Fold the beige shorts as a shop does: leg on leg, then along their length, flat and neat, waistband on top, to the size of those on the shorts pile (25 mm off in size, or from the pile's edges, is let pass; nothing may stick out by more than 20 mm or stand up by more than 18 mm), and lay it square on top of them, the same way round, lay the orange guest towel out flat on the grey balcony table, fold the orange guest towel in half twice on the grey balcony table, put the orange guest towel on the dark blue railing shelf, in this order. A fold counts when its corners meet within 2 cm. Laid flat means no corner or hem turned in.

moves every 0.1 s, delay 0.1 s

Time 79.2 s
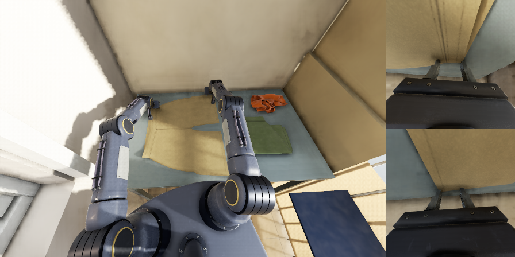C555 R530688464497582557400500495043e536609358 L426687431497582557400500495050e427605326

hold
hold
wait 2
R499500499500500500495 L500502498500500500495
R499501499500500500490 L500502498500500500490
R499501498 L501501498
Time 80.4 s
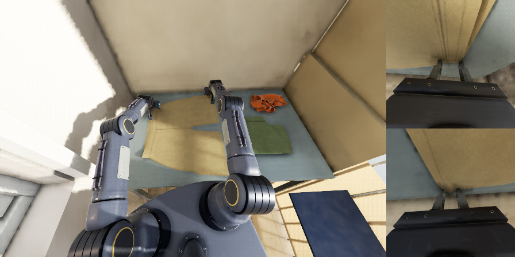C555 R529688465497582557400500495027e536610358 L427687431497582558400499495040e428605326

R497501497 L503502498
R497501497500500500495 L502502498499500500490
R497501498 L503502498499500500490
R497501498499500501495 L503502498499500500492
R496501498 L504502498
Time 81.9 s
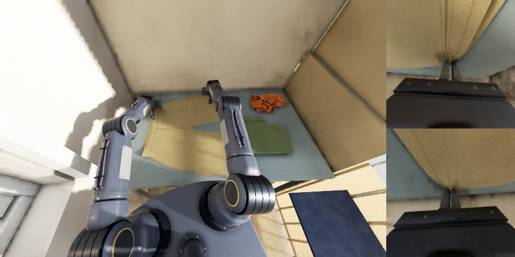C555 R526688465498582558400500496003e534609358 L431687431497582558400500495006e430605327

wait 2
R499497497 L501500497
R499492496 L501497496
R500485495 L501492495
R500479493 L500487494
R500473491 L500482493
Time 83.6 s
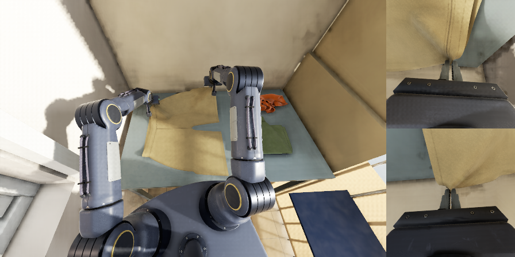C555 R526655449497582558400500495003e536569347 L431667421497582557400500495006e428579320

R500476477 L500484485
R501477476 L499485485
R501478476 L501486485
R500479476 L501487484
R501480474 L500487483
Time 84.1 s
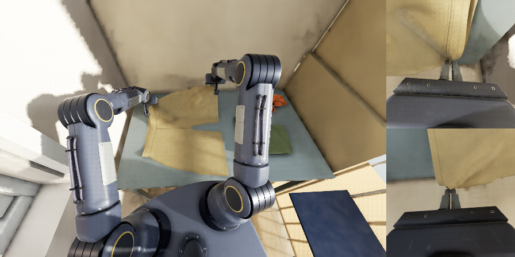C555 R527642436498582558400500496003e538555336 L432659413497582557400500495006e428568314

R501480473 L500488483
R501481473 L501488483
R501482472 L501488482
R501483471 L500489481
R501485471 L500490481
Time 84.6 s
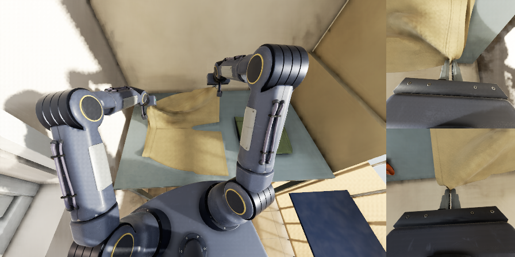C555 R528632422497582558400500496003e540543323 L432653404497582557400500495006e429559308

R502486470 L501491481
R502487470 L501492481
R501489470 L501493481
R501490470 L501494481
R501490470 L501494481
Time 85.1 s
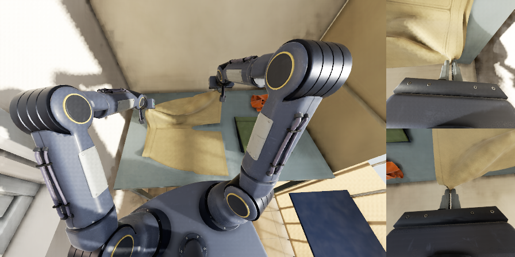C555 R528625406498582558400500495003e543535309 L433649394497582557400500495006e430551301

R501491469 L500494480
R501492468 L501494480
R501494472 L500496483
R501496478 L501497486
R501497484 L500498490
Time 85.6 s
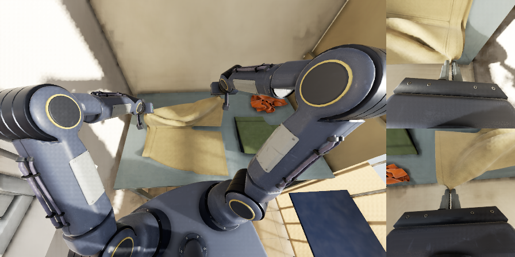C555 R529622391498582558400500496003e549531295 L433646385497582557400500495006e431545294

R500498488 L500498493
L500499495
R500499497
hold
hold
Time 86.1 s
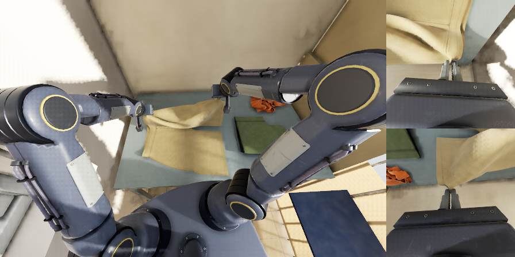C555 R529621387498582557400500496003e553531291 L433646382497582557400500495006e431544292

hold
hold
hold
hold
hold
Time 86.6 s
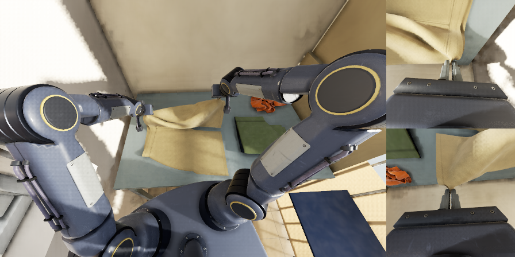C555 R529621387498582557400500496003e553531291 L433646382497582557400500495006e431544292

hold
hold
hold
hold
hold
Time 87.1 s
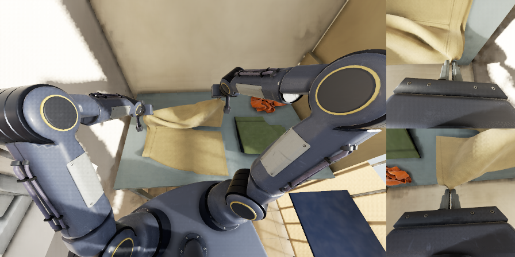C555 R529621387498582557400500496003e553531291 L433646383497582557400500495006e431544292

hold
hold
hold
R498499500500499500500 L499499500
R497499502 L497499501 B498500498
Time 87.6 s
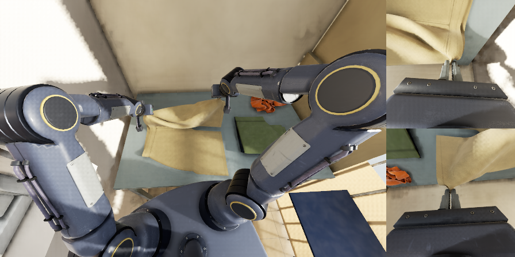C555 R529621387498582557400500495003e553531291 L433646383497582557400500495006e431544292

R495499503 L495499501 B496500496
R494499504500499500500 L494499500500499500500 B495500495
R492498506 L492499502500498500500 B494501494
R490499509500498500500 L490500504 B492501493
R488499509 L488499504500498500500 B490501491
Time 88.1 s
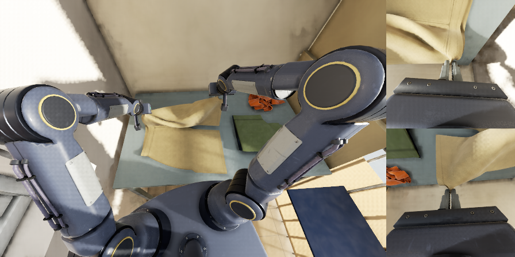C555 R526621391496582557400500494003e550531294 L430646384496582557400500493006e429544293

R488498510500498500500 L487498504 B489501490
R486498511500497500500 L487499504500498501500 B488501489
R484499513501497500500 L485499505500497500500 B488500488
R483499515501498500500 L484499506501497500500 B487501487
R482499515500497500500 L483499506501497500500 B486501487
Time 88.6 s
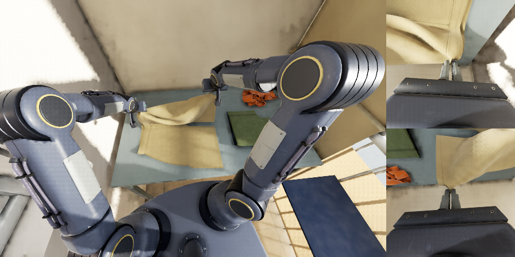C555 R518621398494582557401500489003e544532301 L423646387494582557401500489006e426546294

R481499514500497500500 L482499505500497500500 B485501486
R480499515500497500500 L481499506500497500500 B484501485
R479498516500497500500 L480499506500497500500 B484502484
R479498516501497500500 L480499506500497500500 B484502485
R478499516501497501500 L480499506500497500500 B484501485
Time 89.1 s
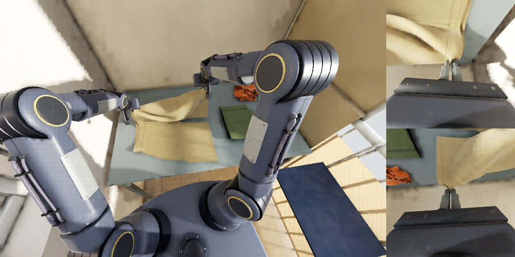C555 R507621407491582556401500484003e537535309 L412646391491582556401500484006e421549296

R478499515500497501500 L480499505500497500500 B483501484
R479499515500497500500 L481498505501497501500 B483501484
R478499515500496500500 L481499505501497501500 B484501485
R478499514500497500500 L480499505500497500500 B484501485
R479499514501497500500 L481500505500497500500 B484502485
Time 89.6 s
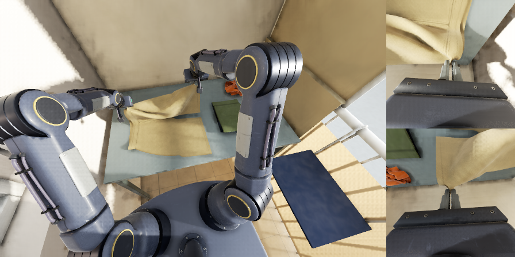C555 R495621416487582555402500478003e531539318 L402646395487582556402500478006e416552298

R481498512501497500500 L482499503500497500500 B486502486
R481498512500497500500 L483498503500497500500 B486501487
R482499511500497500500 L484499503500497500500 B487500488
R485499509 L487499502500498500500 B488501489
R486499508501498500500 L487499502500498500500 B490501490
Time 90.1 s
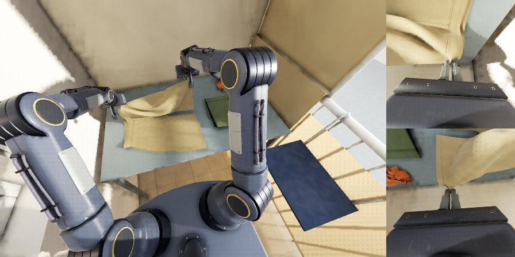C555 R485621423485582555404500473003e525545324 L392646397484582555404500473006e412555299

R486499507500498500500 L488499502500498500500 B490501491
R489499507 L490499502 B491501492
R491499505500499501500 L492499500501499500500 B493501493
R492499503501498500500 L493498500 B495500495
R494499503 L495499501500499500500 B496500496
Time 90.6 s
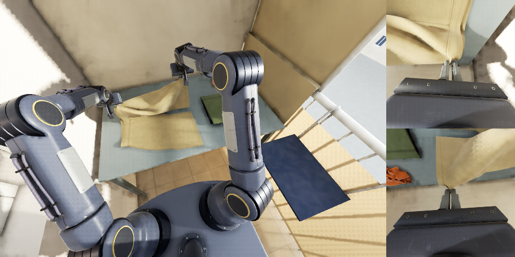C555 R479621427483582555404500471003e522549328 L387646398483582555404500470006e410558300

R496498501 L497499500 B497500497
hold
hold
hold
R503499495 L501499497
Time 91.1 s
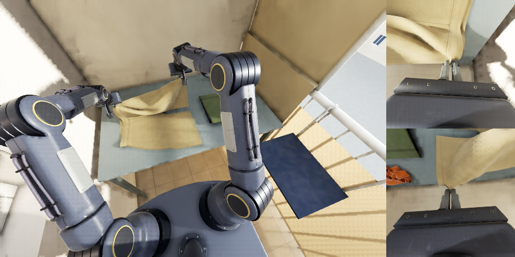C555 R477621428483582555405500469003e521550328 L385646399483582555405500470006e410558300

R505499491 L501499493
R508498486501500501500 L500499489501500500500
R510499482 L500499486
R512499477501500500500 L500500483501500501500
R514500473501500500500 L501501481502500501500
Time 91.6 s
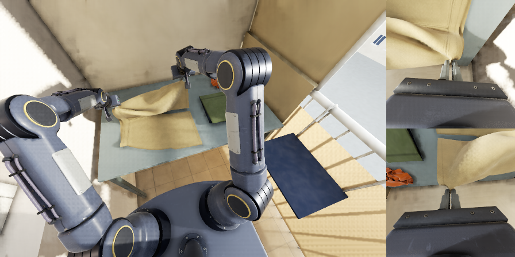C555 R480621422482581556405500469003e524545324 L385646394483581556405501470006e409556297

R515500472502500501500 L502501480502499501500
R515501472 L502502480
R514504473501500500500 L503503481501500501500
R513507473502500500500 L502505482502500501500
R512510473502500501500 L503507482502500501500
